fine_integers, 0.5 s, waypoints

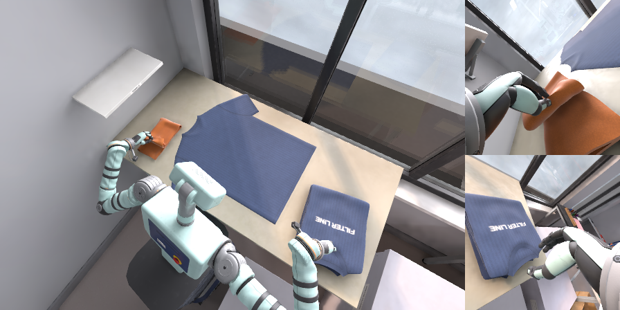R 354 -442 242, 0 0 -100, 68 -73 0, 43, tips 13 12 104, 18 67 105, 3 67 105. L 296 511 70, 40 5 -91, -91 -11 -41, 0, tips 15 -36 102, 18 -49 106, 4 -47 104. Base. Camera 109 -282 1151, 33 32 -89, 64 -76 -3
35355,-44188,24163,29203,11550,4,4259,1265,1156,10402,1779,6680,10508,327,6670,10522,29624,51131,7026,-20977,18577,-3977,0,1465,-3623,10213,1770,-4894,10554,358,-4655,10387,0,0,0

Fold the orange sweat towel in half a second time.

35353,-44200,24160,29208,11554,9,4203,1278,1159,10404,1776,6682,10505,330,6691,10517,27628,50826,6796,-20757,18849,-4008,0,1866,-6705,8198,1574,-2214,9097,458,-3555,9787,1,0,1
